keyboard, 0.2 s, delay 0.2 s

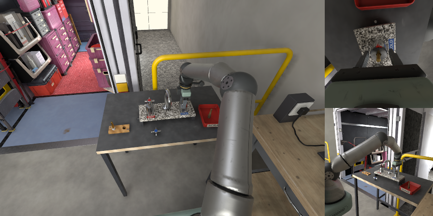R 126 627 691, 0 100 0, 7 0 -100, 59. Base. Head -8 44. Camera 736, 0 70 72, 100 0 0

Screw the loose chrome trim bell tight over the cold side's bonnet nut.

> q25
